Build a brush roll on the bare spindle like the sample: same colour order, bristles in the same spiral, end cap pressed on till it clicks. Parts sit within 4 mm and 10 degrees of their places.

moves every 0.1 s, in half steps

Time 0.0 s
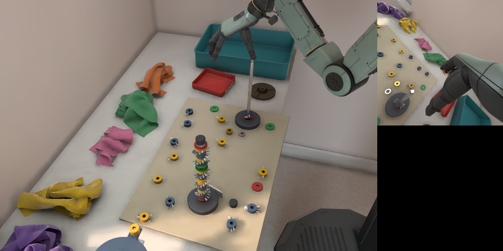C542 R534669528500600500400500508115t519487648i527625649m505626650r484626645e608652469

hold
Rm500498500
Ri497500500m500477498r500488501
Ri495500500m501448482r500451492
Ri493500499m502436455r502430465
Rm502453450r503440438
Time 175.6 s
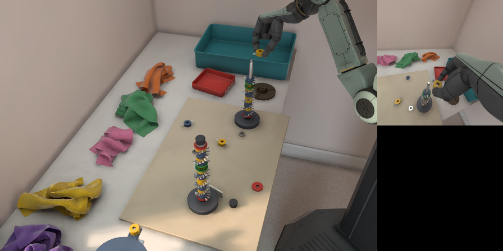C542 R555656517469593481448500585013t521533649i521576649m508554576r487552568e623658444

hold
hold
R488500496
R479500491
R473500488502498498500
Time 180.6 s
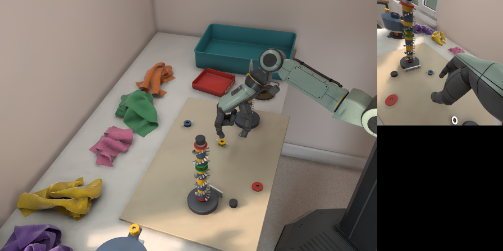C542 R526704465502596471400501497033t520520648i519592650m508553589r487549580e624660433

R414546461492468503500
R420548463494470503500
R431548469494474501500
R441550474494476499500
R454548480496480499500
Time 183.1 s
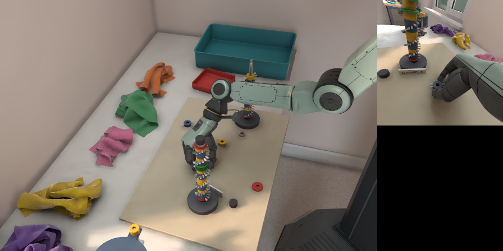C542 R503728454513593467406501465016t521529649i521576650m508553589r487549580e593650448

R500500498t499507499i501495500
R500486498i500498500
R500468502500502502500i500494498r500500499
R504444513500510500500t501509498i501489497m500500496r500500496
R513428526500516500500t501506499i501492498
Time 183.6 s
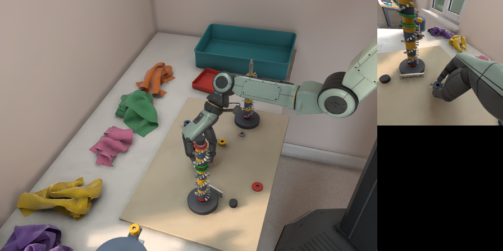C542 R503721455512594467405500468013t520532649i521574650m508553588r487549578e597651446

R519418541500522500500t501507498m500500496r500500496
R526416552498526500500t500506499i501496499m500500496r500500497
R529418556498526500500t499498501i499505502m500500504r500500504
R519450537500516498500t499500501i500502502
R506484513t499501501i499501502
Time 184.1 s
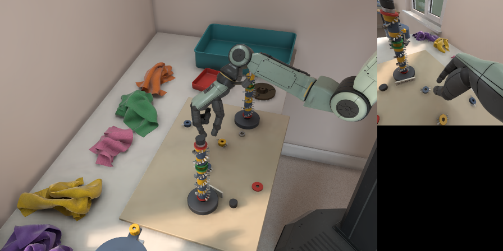C542 R509701467504594465401500488004t520538648i522570650m508552588r487548579e606655445

Rt499504500i500496500
R498500500500500500500t500505500i501494500
Rt500504500i501494500
R502500498t500501500i500498500
R501512492500496500500t500496500i499508499
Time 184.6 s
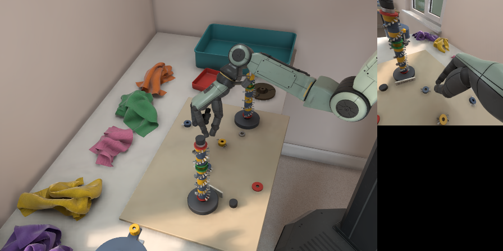C542 R509701467504594465401500488000t520544648i522563650m508553589r487549580e606655445

R500528484500492500500t500492500i498513499
R499544476500486500500t500490501i498515500
R500558468498482500500t500489500i498513500
R498562467498480500500t500489500i499512500
R496562471500480500500t500488500i499512500
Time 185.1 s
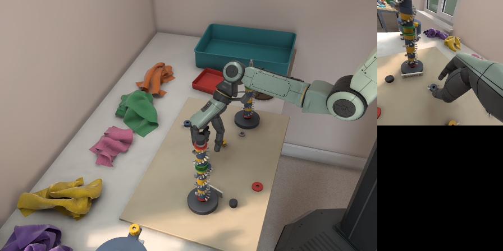C542 R509713460509593465403500474018t519530649i520582650m508553589r487549580e603654445

R493552479500484500500t500490500i499509500
R491538489500488500500t500494500
R495522495i500502500
R498508498502498502500
hold
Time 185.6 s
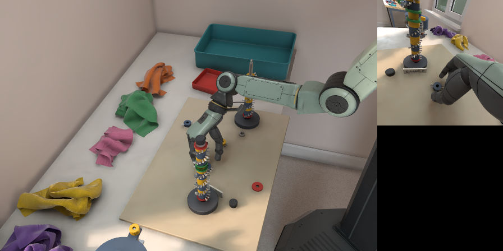C542 R507723457513593467406500465032t519521649i519591650m508553589r487549580e598652447

R500500500500500500500
R500502500
hold
hold
hold
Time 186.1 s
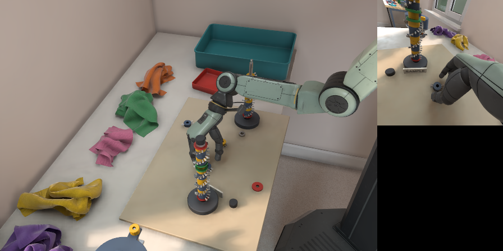C542 R507723457513593466406500465032t519521649i520591650m508553589r487549580e598652447

R498506498t500501500i500499500
R496512497t500505500i500496500
R494516499t500506500i500495500
R496518499i500495500
R498516500t500504500i500495500
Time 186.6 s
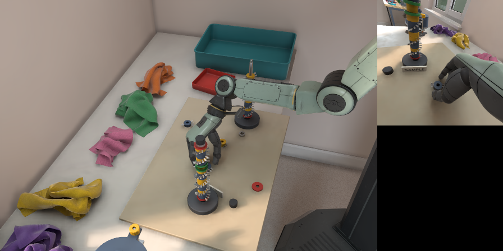C542 R506727456513593466406500465024t519526649i520586650m508553589r487549580e597651448

R498512500t500504500i500495500
R500508500t500504500i500495500
Rt500504500i501495500
Rt500505500i501495500
Rt500505500i501495500
